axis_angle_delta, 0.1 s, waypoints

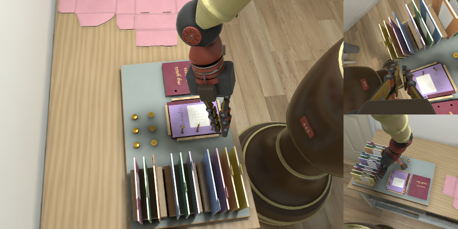R 465 -46 928, -17 39 -90, 81 -48 -35, 8. Base. Camera 670 167 1555, -14 -40 -91, -95 30 1

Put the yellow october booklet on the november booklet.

position: 0.1 3.9 1.3; rotation: -0.62 -0.42 0.66 18.4; gripper: 0.8
base: 0.1 0.0 0.0
